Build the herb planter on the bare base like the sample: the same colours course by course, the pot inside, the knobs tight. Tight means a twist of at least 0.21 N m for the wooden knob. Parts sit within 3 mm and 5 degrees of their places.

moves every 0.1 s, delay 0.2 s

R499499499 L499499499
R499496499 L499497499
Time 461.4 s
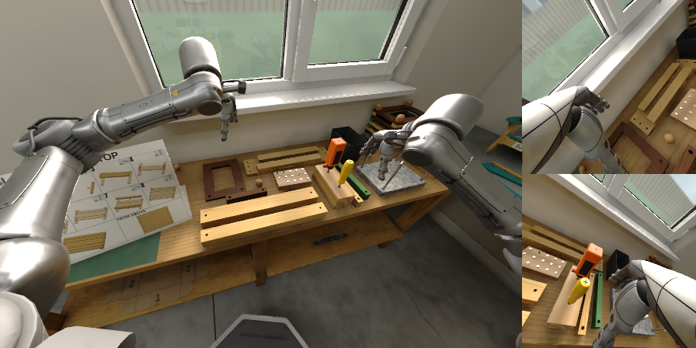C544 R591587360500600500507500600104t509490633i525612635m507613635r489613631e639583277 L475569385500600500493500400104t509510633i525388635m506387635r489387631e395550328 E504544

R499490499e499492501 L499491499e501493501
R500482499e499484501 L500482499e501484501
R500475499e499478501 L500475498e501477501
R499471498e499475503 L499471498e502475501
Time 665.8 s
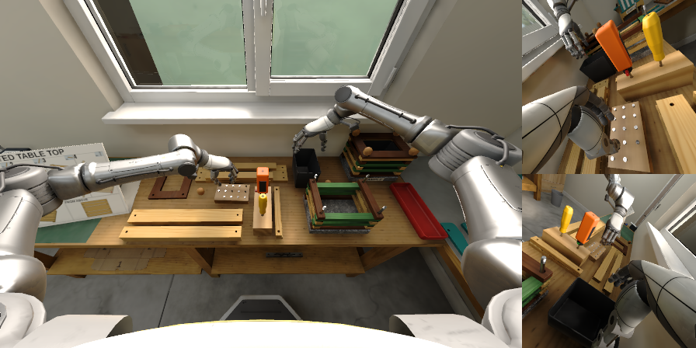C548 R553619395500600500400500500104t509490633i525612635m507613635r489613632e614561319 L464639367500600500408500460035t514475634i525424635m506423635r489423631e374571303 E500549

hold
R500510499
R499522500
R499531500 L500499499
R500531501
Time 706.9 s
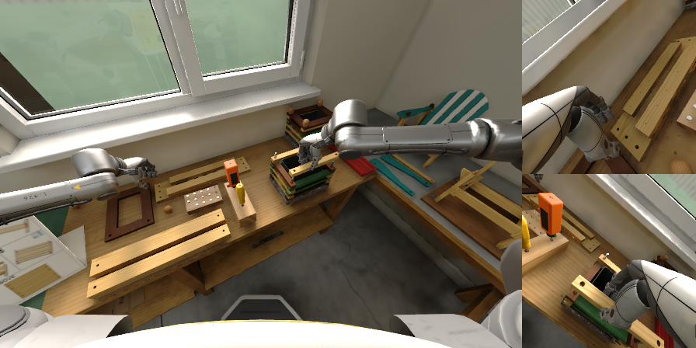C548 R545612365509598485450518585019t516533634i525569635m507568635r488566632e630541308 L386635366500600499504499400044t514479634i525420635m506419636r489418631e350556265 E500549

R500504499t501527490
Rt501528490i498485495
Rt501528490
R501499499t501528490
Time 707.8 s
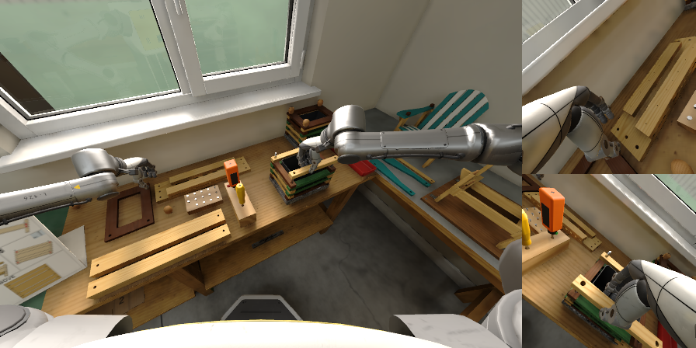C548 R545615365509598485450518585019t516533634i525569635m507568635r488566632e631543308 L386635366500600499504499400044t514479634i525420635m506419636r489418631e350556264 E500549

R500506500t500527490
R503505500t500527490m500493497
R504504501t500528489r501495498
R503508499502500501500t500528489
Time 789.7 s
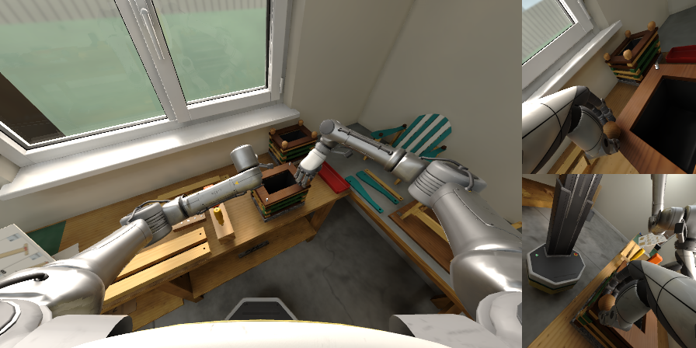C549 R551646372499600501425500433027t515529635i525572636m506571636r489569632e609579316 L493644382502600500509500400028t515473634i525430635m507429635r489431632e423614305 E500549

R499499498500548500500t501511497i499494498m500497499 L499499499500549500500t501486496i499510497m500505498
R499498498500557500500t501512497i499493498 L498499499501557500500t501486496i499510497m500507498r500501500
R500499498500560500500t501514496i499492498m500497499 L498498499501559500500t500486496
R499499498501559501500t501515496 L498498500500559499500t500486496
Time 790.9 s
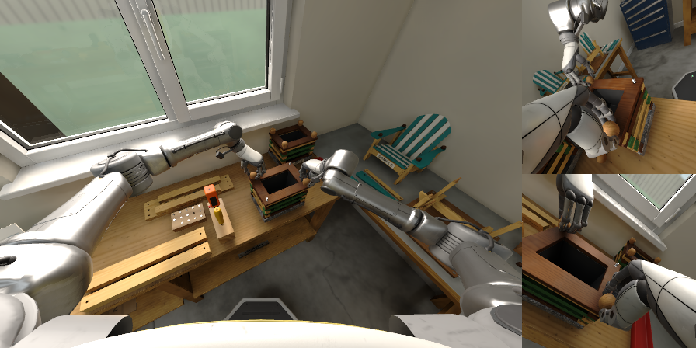C548 R552646373499600500481500598024t516532634i525572635m506571635r489568632e617610285 L492645382500600501410500543023t515470634i525431635m506429635r489434632e421579329 E500549

R498498499501514499500t500500499i500501500m500501500 L501497499500514500500t500501500
Rt500500499i500502500m500501500r500502500 L500498498m500499500r500498500
Rt500500501m500502500r500502500 Lt500501500i500500499m500498500r500498500
Rt500498500i500503500m500503500r500503500 Lt500502500i500498500m500497500r500497500
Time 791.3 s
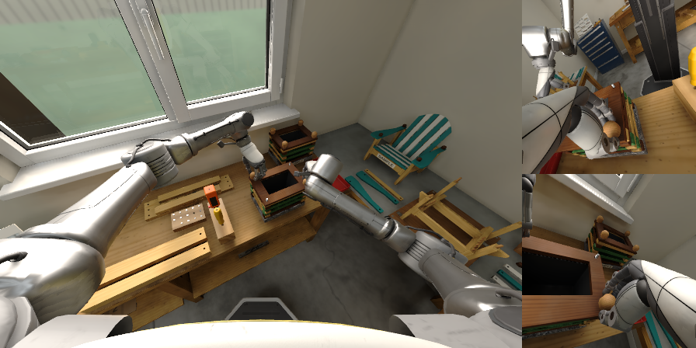C548 R551646372499600501514499599028t515529633i526573635m506573635r489569632e609616285 L492645382501600500429501570027t515472634i526429635m506428635r489433632e430577331 E500549

R500499499500493499500m500502500 L500499498500494501500t500502500i500498500
R500499499500482499500t500499500 L500499498500483500500
R500499499500468500500t500499500r500504500 L499499499500468500500i500498500m500499500r500498500
R499499499500454500500t500499501i499500500r500505500 L498499499500453500500r500498500e450511483
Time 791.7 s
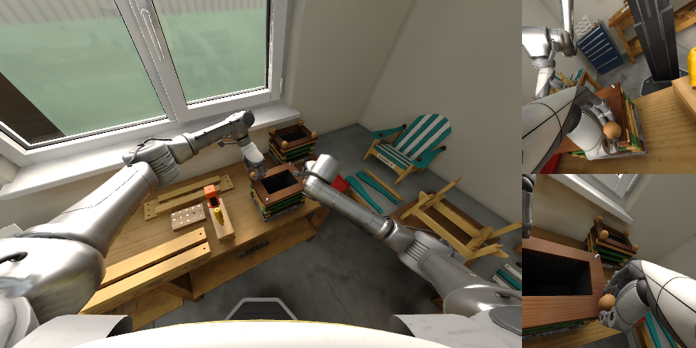C548 R551646372500600501511499599032t515528633i526576635m506575635r489571632e610615285 L493645382500600500427500568031t515474634i526427635m506426635r489431632e430577331 E500549

R500498498500445500500 L498499498500444500500t500499500r500497500
R500498499500443501500t500499500 L498500498500443499500i499499500r500495500e452516475
R501498499499443501500t500499500 L499500498501444499500e467532470
R501498500499444501500e506453533 L500499498501444498500
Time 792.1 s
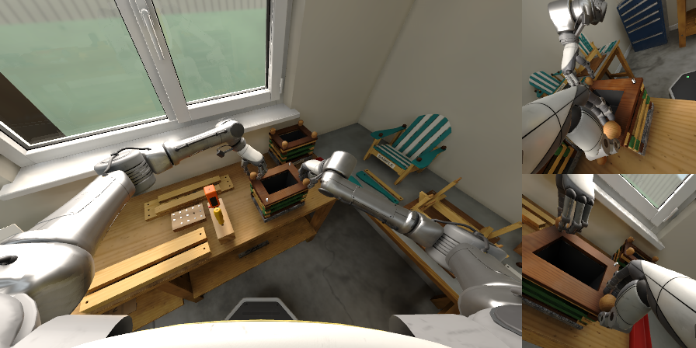C548 R551646372501600500455500589033t515527634i525576635m506575635r489576632e624602286 L493645382498600500401498516033t514475634i526426635m506425635r489428632e412581325 E500549

R501497501500444501500 L500498498501443498500
R500497500500442501500 L501499498501441499500
R499496499499441501500t500502500i500498500m500498500r500497500 L501499499501441500500t500498500i500502500m500503500r500504500
R498497499499440501500t501504500i500496500m500495500r500494500 L500499499502440500500t501496500i500504500m500505500r500506500
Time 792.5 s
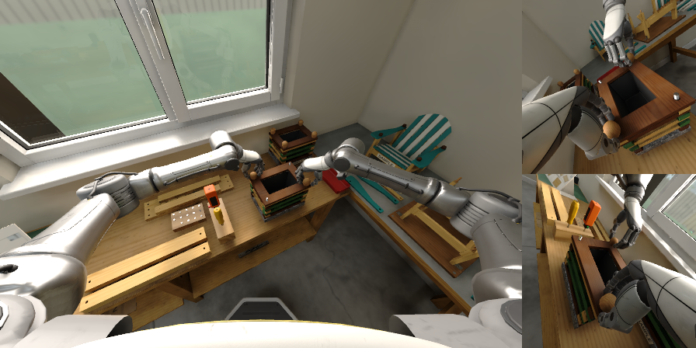C548 R552646373502600501405501530034t515526634i525576635m506575635r489577632e628583298 L492645382500600499419499441033t515474634i525425635m506425635r489424632e402594314 E500549

R497497499499444500500t501504500i500496500 L500499499502444500500i500504500r500506500
R497498499499455500500t501504500i500496500m501495500r500496500 L500500499501455501500t500501500i500504500m500504500
R498498498499473499500t500499500i500499500m501500500r500497500 L500499498500474501500t500496499i500501499m500501499r500503500
R499499498499499499500t500505499i500498500m500499500r500497500 L499499498500499501500t501489498i500504499m500502499
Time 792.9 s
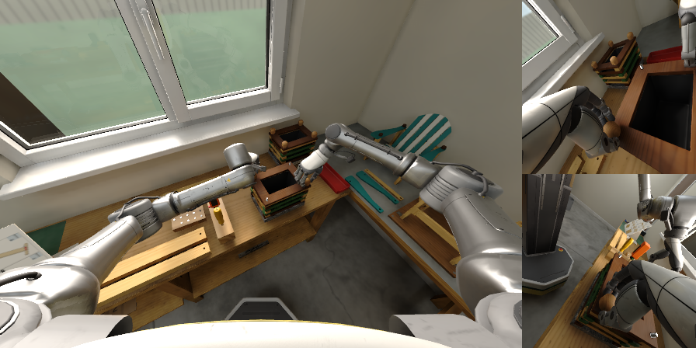C548 R552646373499600502416500445027t515529634i525572635m506571635r489571632e611579315 L493644382502600500495500400027t515472634i525428635m506428636r489430632e421613306 E500549

R500498498499524499500t501512497i499495499m500498499 L499499498501523501500t501482496i499507498m500504498
R500498498500544500500t501517495i499492497m500496498e531504475 L499499499501543501500t501484496
R499499498500554500500t501516495m500496498 L499499499501555501500t501484496i499508498m500507498r500502500
R499499498500559500500t501516496i499491498m500494499r500498500 L498498500500559500500t501484496
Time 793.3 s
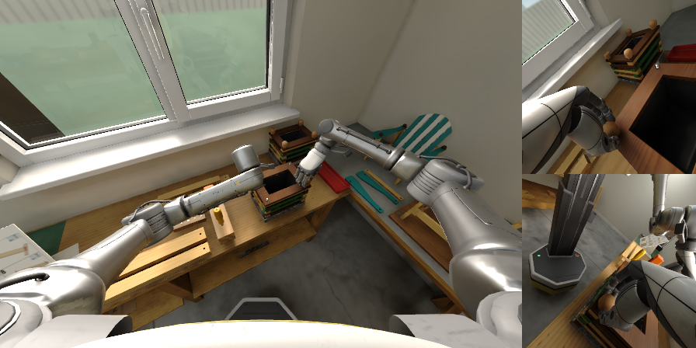C548 R552645373500600501417500445025t515530634i525571635m507571635r489568632e612579314 L493645381501600500495500400025t515470634i525430635m506428635r489432632e419612306 E500549

R499499498500559501500t501516496m500494499 L498498500500559499500t501484496
R498499497501558502500t501516496e521525461 L498499500500558499500t501484496
R498499497502557502500t501515496e507542462 L498499501500557499500t501484496
R498499498502557501500t501516496 L499499501499556499500t501484496
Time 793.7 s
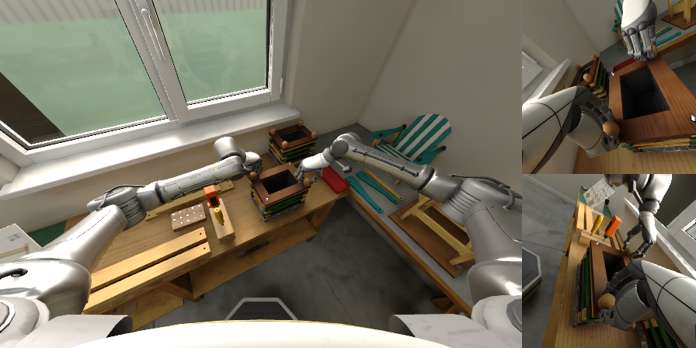C548 R552646373502600499402502520023t515531634i525571635m507570635r489566632e627581301 L493645382499600500426499433024t515470634i525430635m506429635r489434632e404598312 E500549

R498499498501557501500t501516496 L499498501499557499500t501484496
R497499498501558501500t501515495 L500498500500558499500t501485496
R497499499501557500500t500511497i499494498m500496498 L501498499500557499500t500489497i499506499m500504499
R498499499501547500500t500503499i500498499m500499499 L501497499499547499500t500497500i500502500m500501500
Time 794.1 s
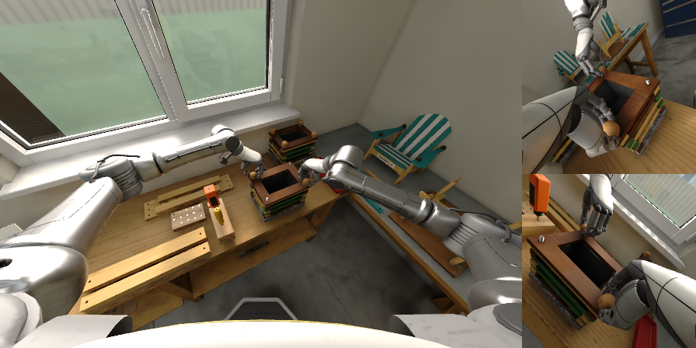C548 R552646373500600499454500589023t515531634i525571635m507570636r489566632e623604286 L492645382499600501401499516023t515469634i525430635m506429635r489434632e413580326 E500549

R498499499501531499500t500500501i500501500m500501500 L501497499499531499500t500501500i500499500m500499500
R498498498501506499500t500501500r500501500 L501498498500506500500r500499500
R498498498500482499500t500500499i500502500m500501500r500502500 L500498498500482501500m500499500r500498500
R499499498500460499500t500500499m500501500r500502500 L499499498500460501500t500500499i500499500m500498500r500498500
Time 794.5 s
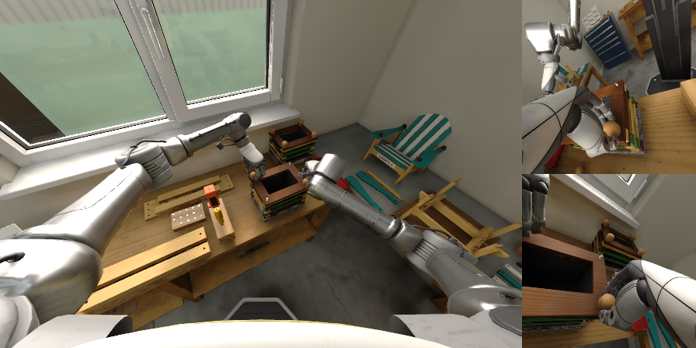C548 R551646372499600500509500600026t515529635i525572635m507571636r489566632e612614285 L492645382501600500425501566027t515472634i525428635m506429635r489434632e427577330 E500549

R499499499500448500500t500497500i500504500m500504500r500504500 L498499498500448500500t500501500i500497500m500496500r500496500e448511481
R500498499500443500500t499496500m500504500r500504500 L498499498500443499500t500502500i500497500
R500497499500443501500t500497500i500502500 L499499498500443499500i500499500e462524473
R501498500500444501500t500499500r500505500 L500500498501444498500r500497500e478538470
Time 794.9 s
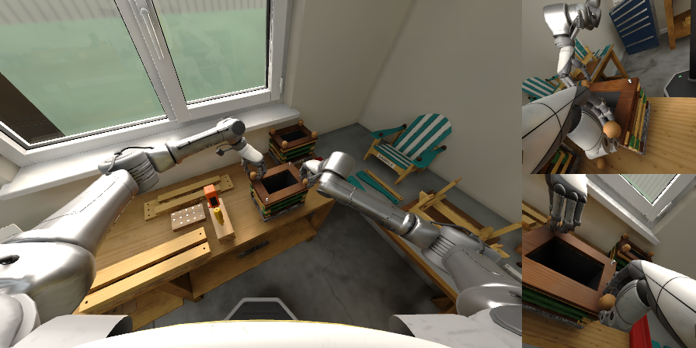C548 R551646372501600500462500593029t515528634i525574635m507574636r489568632e622604285 L493645382499600500403499524030t515473634i525427635m506427635r489432632e413580326 E500549

R501499501500444501500r500505500e497459535 L501500498501444498500i500499500r500495500
R500497501499443501500m500499499 L501499498501443499500r500495500
R498497499499441501500t500501500i500499500m500497499r500497500 L501499499501441500500t500498500i500501500m501502500r500503500
R498496499499440501500t501505500i500495500m500494500r500494500 L500499499502440500500t501495500i500504500m501505500r500506500
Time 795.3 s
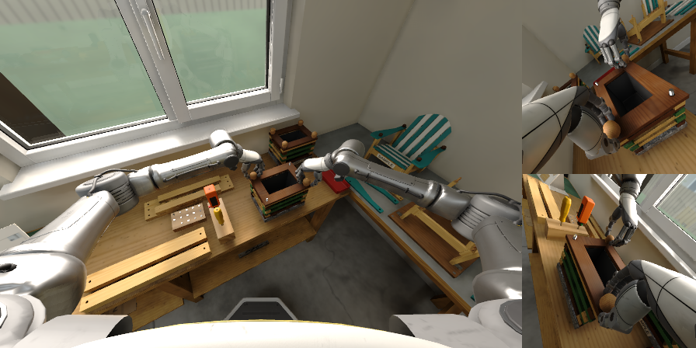C548 R552647373501600501404501529035t514526634i525576635m507577636r489575632e627582300 L493645382500600499420499440033t514474634i525425635m506424635r489426632e403597312 E500549

R498497499499441500500 L500499499502441500500t501495500i500504500m500505500
R498497499499450500500i500495500m500501500 L499499499501450500500t501495500i500504500m500505500
R498497499499464500500t500501500i500499500m500499499r500498500 L500499499500464501500t500495499i499502500m500501499r500502500
R498498498499488499500t501508498i499497499m500497499r500497500 L500499499500489502500t501488497i499504499m500503498
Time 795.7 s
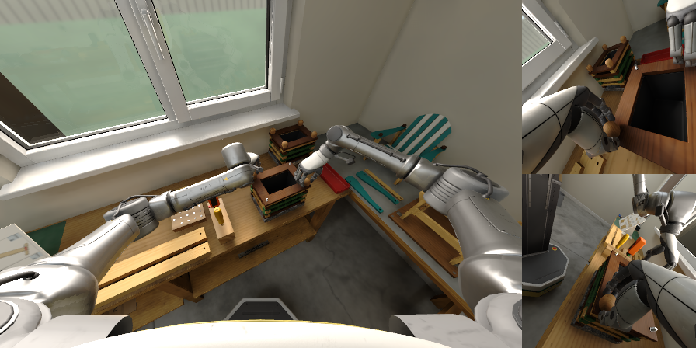C548 R552646373500600501409501458027t515529634i525572635m507572636r489570632e616580311 L493645382501600500480500402027t515472634i525428635m507428636r489431632e414610307 E500549

R498499498499511499500t501514496i499493498m500494499 L500499498501514502500t502482495i499507498m500504498
R499499498500532500500t501514496 L499499499501537501500t501483495
R499499498500545500500t501515496i499493498e533505473 L498499499501551500500t501483495i499509497m500506498r500502500e455472509
R499499497500551500500t501516496 L498499499500558500500t501483495
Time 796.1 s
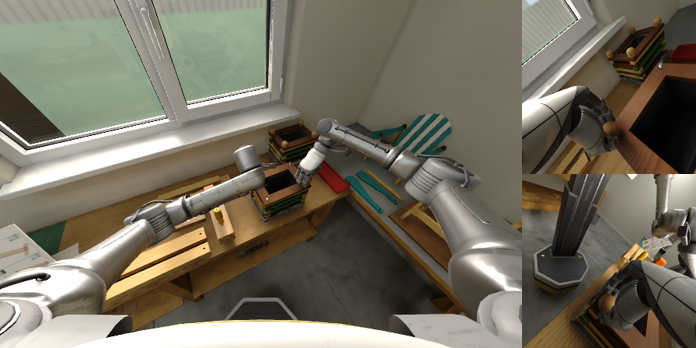C548 R551646373500600500417500444024t515530634i525570635m507570635r489567632e613580313 L493645381500600500494500400025t515469634i525429635m507428635r489432632e417611306 E500549

R499499498500552501500t501516496i499493498 L499499499500559500500t501483495
R499499498501552501500t501516496 L499499500500558499500t501484495i499509498
R499499498501551501500t501515496 L499499500499557499500t501483495
R498499497501550501500t501515496i499492498m499496498 L498499500499556499500t501483495i499508498
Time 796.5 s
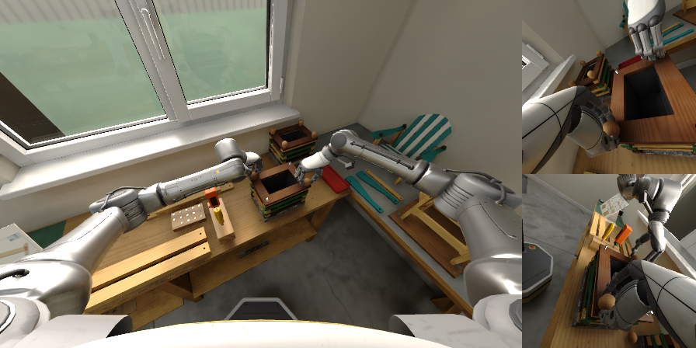C548 R552646373501600500400501501024t515530634i525570635m507570635r489567632e624580304 L493645382499600500432499427024t515469634i525430635m507429635r489434632e404599311 E500549

R498499498501550501500t501515496 L499499501500557499500t501483496
R498499498501551501500t501515496 L500498500500558499500t500484496
R498499500501552501500t500512496i499494498m500494498e477553480 L501498500500559500500t500485496
R500499501502545500500t500505498i499498499m500496499 L501498500499552500500t500494498i500504499m500503499
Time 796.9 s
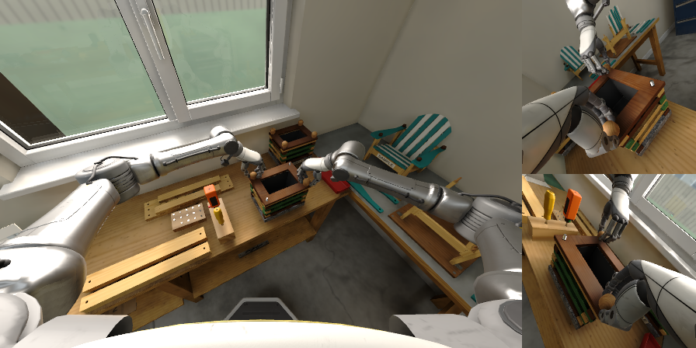C548 R551646372501600499424501566023t515532634i525570635m506572635r489567632e630588292 L492645382499600501400499497024t515469634i525429635m507429635r489434632e406582322 E500549

R501499500501535500500t500501500i500502500m500499500 L501498499499540500500t500500499i500500501m501500500
R500499499501515499500t500501500m500501500r500501500 L501497498499517500500t500501500i500499500m500499500r500499500
R498499498501492499500t500501500i500501500 L501498497500492500500
R497499498500470499500t500500499i500501500m500502500r500502500 L499498497500468501500t500499500i500499499m500498500r500498500
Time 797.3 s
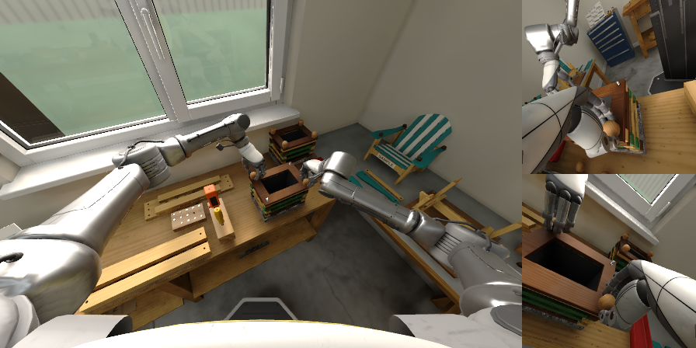C548 R552646372499600500477500597025t515529634i525571635m506571635r489567632e621605286 L492645382501600501422500562026t515470634i525428636m507429635r489434632e426577330 E500549

R498499499500456499500t500499500i500502500m500503500r500503500 L497499498500452501500t500500499i500497500m500497500r500497500
R499498499500450500500t500498500i500503500m500503500r500503500 L498499499500444500500r500497500
R501498499500450501500i500502500 L499500498500443499500e456519474
R501498500499450501500t500498500r500503500 L500500497501443498500t500501500r500497500e470531471
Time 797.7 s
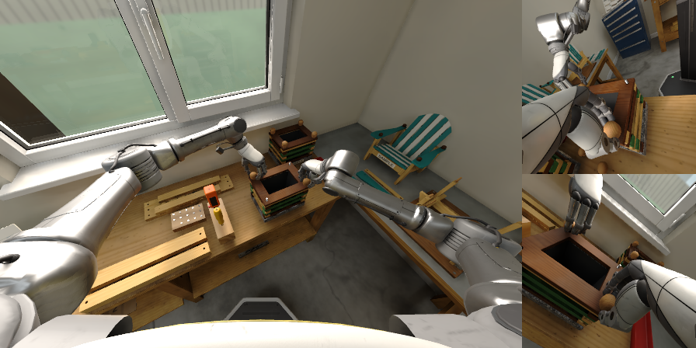C548 R551646372501600500448500585029t515529634i525573635m506574635r489569632e626597288 L492645382499600500405499532030t515472634i525427635m507426635r489432632e416579327 E500549

R501498500499450500500r500503500 L501499498501444498500t500501501r500495500
R500497500500449500500r500505500e479484534 L501499498501443498500t500501501i500499500r500494500e502547471
R498497499500448501500 L501499498501442499500m500499500
R498497499499448501500t500503500i499498500m500497500r500495500 L500500499501440500500t500497500i500503500m500503500r500505500
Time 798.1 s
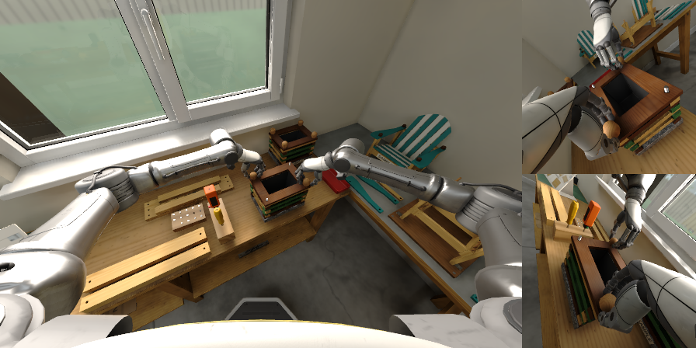C548 R552647373501600501405501532033t515527634i525575635m506576635r489573632e629579299 L492645382499600499411499455032t515473634i525425635m507425635r489428632e402590316 E500549

R498497500499447500500t501504500i499496500m500495500r500494500 L500499500501440500500t501495500i500505500m500505500
R498498500499452500500m500495500 L500500499501446501500t501495500
R498498499499462500500t500503500i500496500m500496500 L500499499501458501500t500499500i500500499m500499500r500503500
R499498498499476500500t500502500i500499500m500500499r500497500 L500499498501472501500t500493498i500502499m500500499
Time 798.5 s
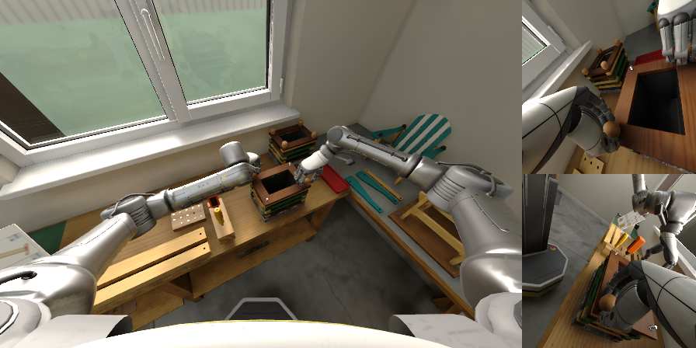C548 R552646373500600502412501453027t515529634i525573635m506572635r489570632e613578315 L493645382502600499482500402028t515472634i525428635m507428635r489430632e417611306 E500549

R499498498499489500500t500509498i500496499m500498499 L500499498t501486496i499506498m500503498
Rt501514496i499494498m500497498 Lt501483495i499509498m500505498
R498498499500499499500t501511497i500496499m500497499 Lt501488497i499507499m500504499
Rt501512497i499495499m500495499r500499500 L499499499500500501500t500490498i499506499
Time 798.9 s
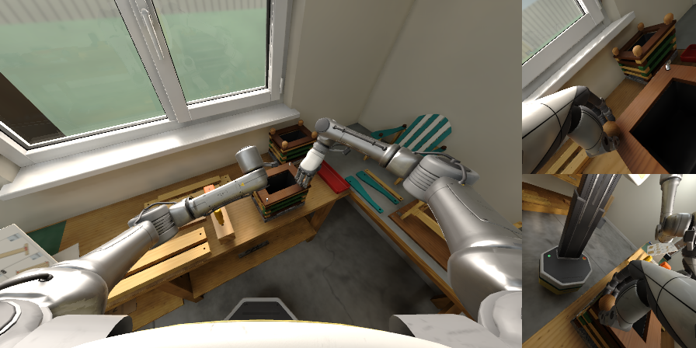C548 R552646372499600501429500430026t515529634i525571635m506572635r489568632e608577318 L493645382502600500515500401026t515470634i525428635m507427635r489432632e425615305 E500549

Rt501513497i499494499 Lt500490498
Rt501515496i499493498m500494499 Lt500490497
R498498498500504500500t502524492i499488496m500492497 L499499499500504500500t501484495i499509497m500505498
R498498499500512500500t503530489i499485495m500490497 L498499499500513500500t501479494i499511497m500506498e486493504
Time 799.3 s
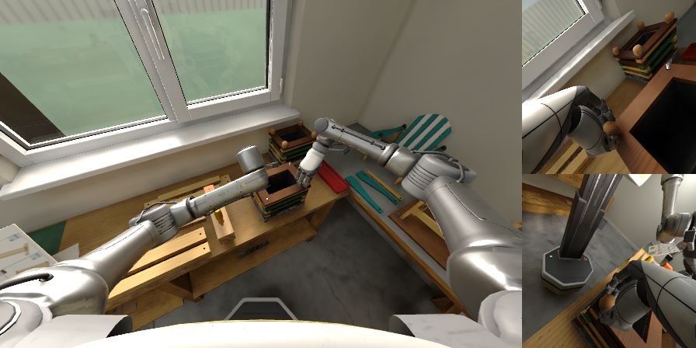C548 R552646373500600500429500429024t515531634i524570635m506571635r489566632e607577318 L493645382500600500515500401025t515470634i525429635m507428635r489432632e425614306 E500549

R498498499500522500500t503532488i498484495m500489496e515500490 L498499499500524500500t501479493i499512496m500507498
R498498499501531500500t503532488r500498500 L498498500500534500500t502476492i498513496m500508498r500501500
R498498498501537500500t503531488 L498498500500541499500t502473491i498515495m500509497
R499498499501539501500t503532488 L498498500500544499500t502471489i498517494m500510496
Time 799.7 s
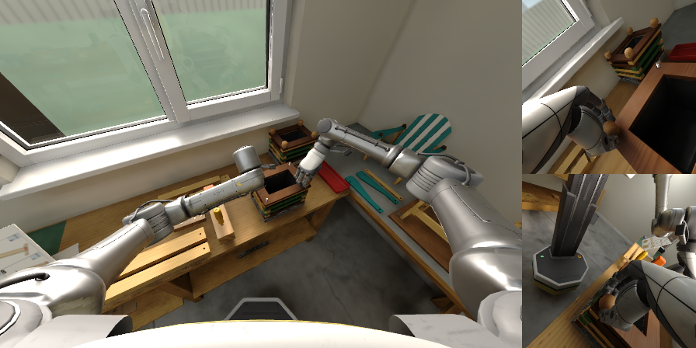C548 R551646372500600500419500441022t515532634i526568635m507571636r489566632e610577316 L493645381500600500498500400024t515469634i525430635m506428635r489432632e420612306 E500549

R499499499500539501500t503532488 L497498500501544499500t502471489i499515495
R499499500500539500500t503532487i498486495m499487495e524500477 L495498502501544499500t502472489i499512496m500512496
R499499501501540500500t503530488 L495498503500545499500t501473490
R500499502501540500500t503530488m500485495 L496497503500545499500t501475490i498507497m500516494
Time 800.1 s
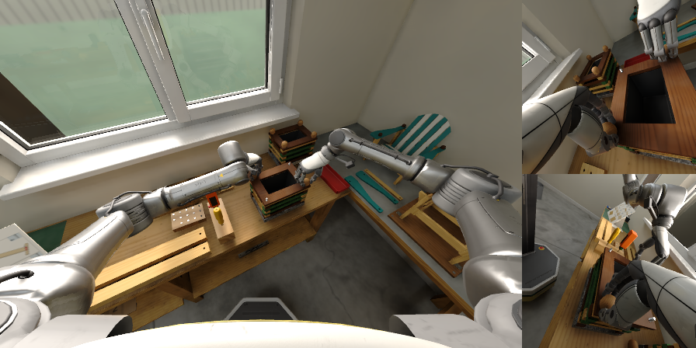C548 R551646373500600500400500496022t516533634i525568635m507573636r489564632e624578305 L493645381499600500437500422018t516465633i525436633m506426635r489433632e404600311 E500549

R500500501501540501500t503529488i496484494m500485494 L497497504500544499500t500478491i499503499r500505498
R501500502501540500500t503529488 L498497504500544499500t500480492i499500500r501508497
R502500502501536500500t503528489 L500496504500540499500t499482493i500502499
R504499503501529500500t503528489 L502495503500532499500t502477491i500505499m499511497r501506498
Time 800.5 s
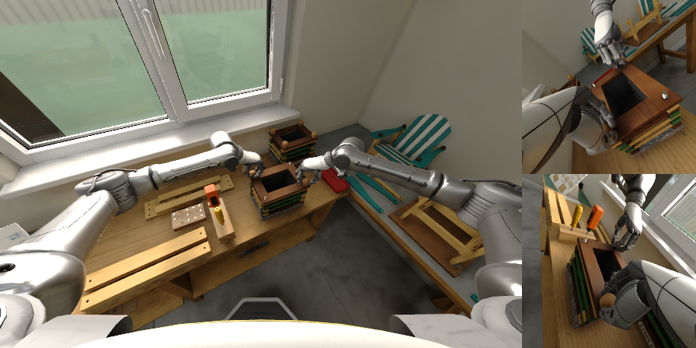C548 R551646373500600500409500542021t516534634i528569635m506573636r489564632e631580298 L493646382499600500406500466009t517460632i523442631m507427635r488431632e403588318 E500549

R505500504501520499500t501514496i498493498m500491497 L502495503500520500500t501483493i500503500m499506499r500504498
R504499503501510499500t500498501i501503501m500499500 L501495502500509500500t498500499i500493502m500499500r500498499
Rt500497500r500501500 Lt496518503i501483503m500491501r500496499
Ri501504501m500499500 Lt496524504i501482503m500490501r500490500
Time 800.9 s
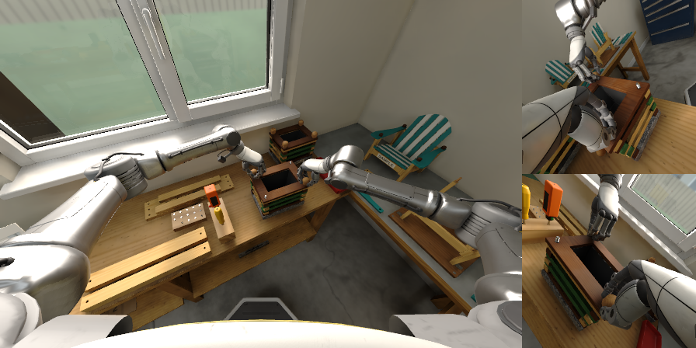C548 R550646372499600500434499575019t516535633i527566634m506575636r489564632e630589291 L493646381500600500401500512000t518453630i524442632m506433634r488433631e410582324 E500549

Rt500499499m500500499r500502500 Lt495526504i501487502m500491501r500490501
Rt500499500i500501499r500502500 Lt497519502
Rt499495500i500504499m500503499r500505500 Lt499505500
Rt499491501i499508499m501507499r500510500 Lt500498500i500499500
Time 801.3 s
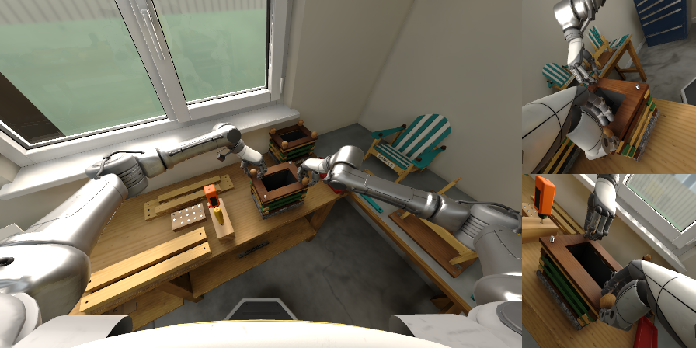C548 R551645373499600501435499576026t516532633i529572636m506576637r489566632e630589291 L493645382500600500401500513035t514475634i525424635m506423635r488423631e410581324 E500549

Ri499508500m501505500r500510500 Lt501495500
Ri497504501m501501500r500508500
Ri497500501m500498500
Ri498498500
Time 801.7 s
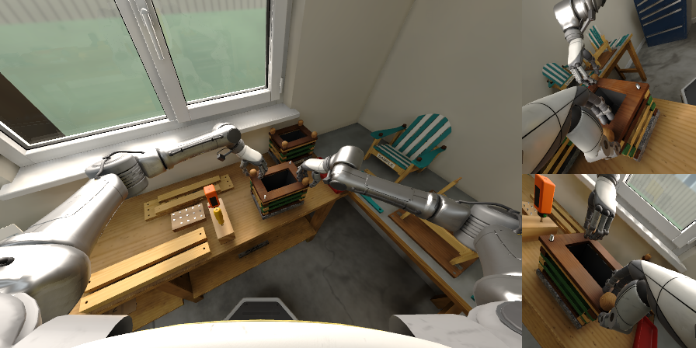C548 R551646373500600501435499576040t514525634i528579635m506581636r489575632e630589291 L493645382500600500401500513041t514479634i525422635m506421635r488421632e410581324 E500549

Rm500498500
hold
hold
L500499507
L500499515500499500500t500499500i500501500m500501500r500501500
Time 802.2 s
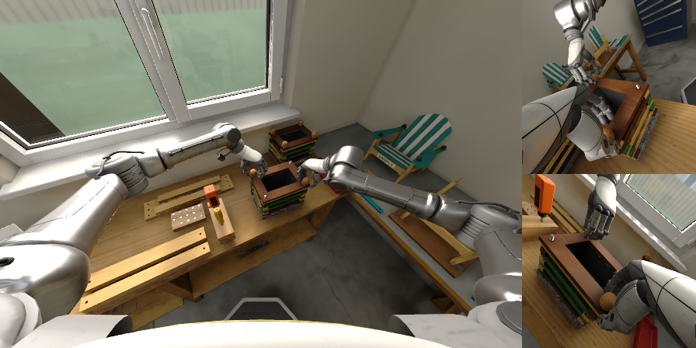C548 R551646372500600501435499576040t514523634i525578635m507579636r489579632e630589291 L493645382500600500401500513039t514477634i525421635m506421635r488421632e410581324 E500549

L501499513500490500500t500496500i500502500
L500499505500479500500t500499500i500501500r500502500
L498499499500464501500t500498500r500504500
L498499497501454500500t500493499i500503500m500502500r500505500
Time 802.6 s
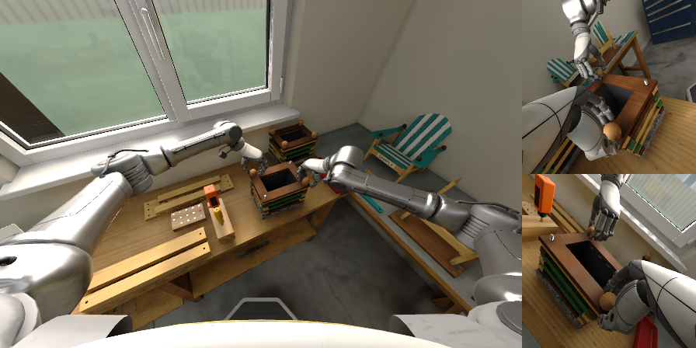C548 R551646372500600501435499576040t514523634i525578635m507578636r489579632e630589290 L493645386500600500400500499037t514476634i525423635m506422635r488422632e410581324 E500549

L500498497501449499500t501486497i499508499m500504499r500501500
L501499497501448499500t501484496i499509498m500505499r500502500
L502499498501447499500t499503500i500498500m500500501r500498500
L503498499501447499500t499504501i501497501m500499501r500503500
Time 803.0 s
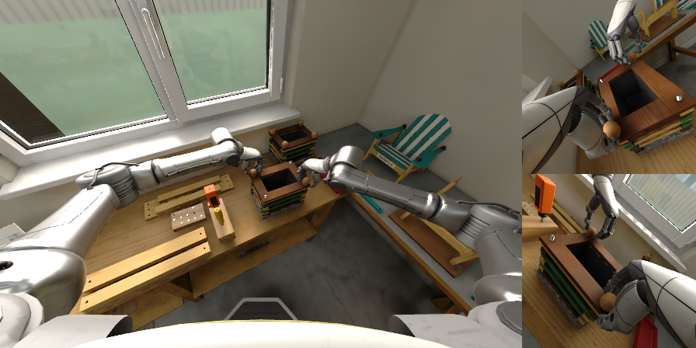C548 R552645373500600501435499576040t514523634i525578635m507578636r489579632e631589291 L493645386499600499423499436027t515470633i524428635m506426634r488425632e404590317 E500549

L502498499501447500500m500503501r500505500
L501499499501449501500i500499500m500505500
L500499499501457501500m500505500
L500499498501468501500t501492499i499505499m500501499r500502500
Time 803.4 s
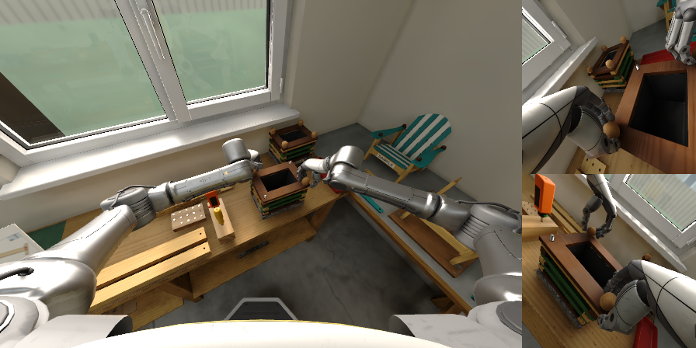C548 R551646373500600501435499576040t514523634i525578635m507578636r489579632e630589291 L493645386501600499485499401031t514474634i525425635m506428636r488430632e415605311 E500549

L499499498501482501500t501486497i499508499m500502498
Lt502482496i499510498m500504498
Lt501485496m500506498
Lt500490498i500505499r500501500
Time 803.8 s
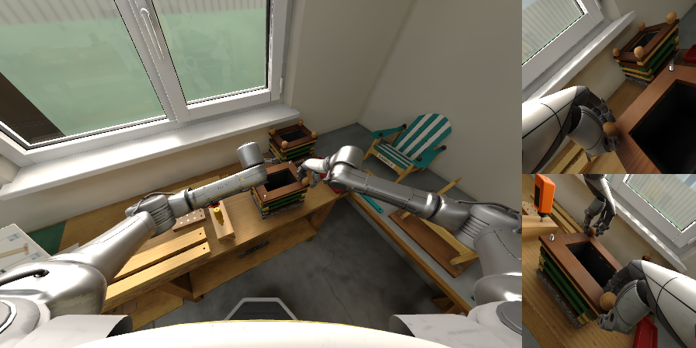C548 R551646373500600501435499576040t514523634i525578635m507578636r489579632e630589291 L493645386501600500515500401025t515470634i524430635m506427635r488432632e423609310 E500549

Lt500493498i500504499m500504498
L499499499t500497500i500501500m500501500
Lt500499500i500499500m500499500r500499500
Lt500500499r500498500
Lt500500499i499499500m500499500r500498500
Lt500501500i499499500m500499500r500498500
Lt500502500i500498500m500498500r500497500
Li500498500r500498500
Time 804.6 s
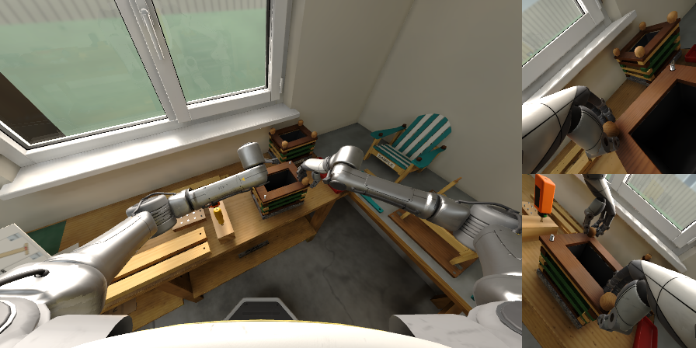C548 R551646373500600501435499576040t514523634i525578635m507578636r489579632e630589291 L493645386500600500515500401028t515472634i524428635m506426636r488431632e424609311 E500549

Li500499500
L497499499i500499500r500496500
L496500499t500499501i501500501m500502500r500503500
L496500499t501496501i501504501m500506500r500506500
Li500505500
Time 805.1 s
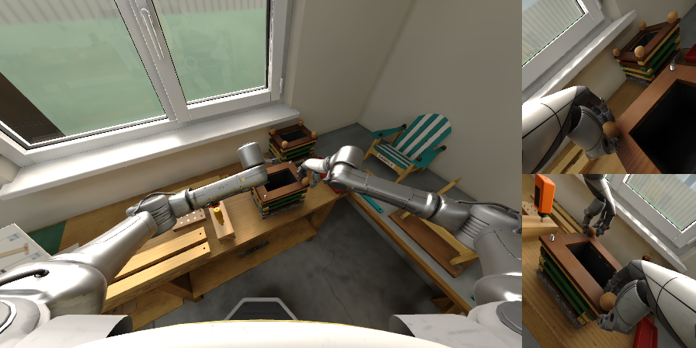C548 R551646373500600501435499576040t514523634i525578635m507578636r489579632e630589291 L493645386500600500515500401032t515473634i524426635m506424636r488428632e423609311 E500549

Li500507500m500506500r500506499
Lt500497499i500503499m500501499r500503500
Lt501485496i499509497m500504498
Lt503473491i498514495m500507497
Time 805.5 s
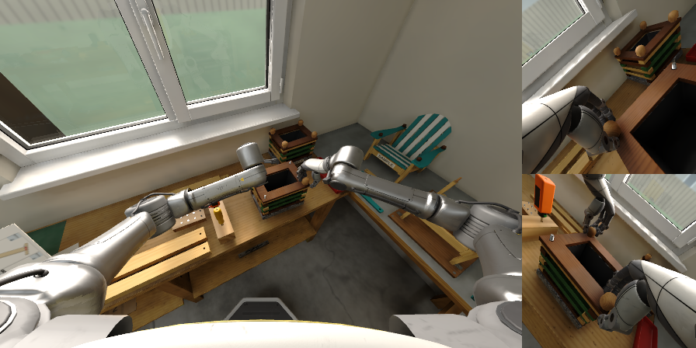C548 R551646373500600501435499576040t514523634i525578635m507578636r489579632e630589291 L492645386500600501515500401026t515472635i525430636m506429636r488435631e423609310 E500549

Lt504466487i497519493m500510496
Lt503467487
Lt503468487
Lt503468488
Lt503468488
Lt503468488
L498498500500501500500t503468487
L498498499500508500500t503468487
L498498499500517500500t503468487
